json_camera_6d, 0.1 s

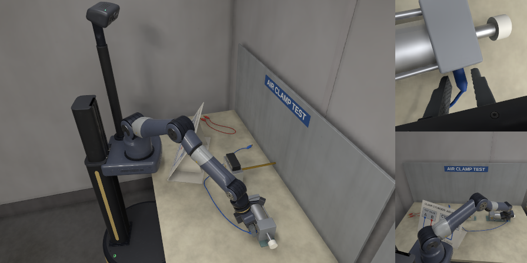R 233 424 1228, 36 86 36, 23 30 -93, 31. Base. Camera 1119, -3 -82 -58
{"arm": {"position": [0.233, 0.424, 1.228], "rotation": [0.903, -0.421, 0.087, 0.228, 0.298, -0.927], "gripper": 0.031}, "base": [0.000, 0.000, 0.000]}

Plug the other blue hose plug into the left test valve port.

{"arm": {"position": [0.231, 0.418, 1.227], "rotation": [0.903, -0.421, 0.087, 0.228, 0.298, -0.927], "gripper": 0.031}, "base": [0.000, 0.000, 0.000]}
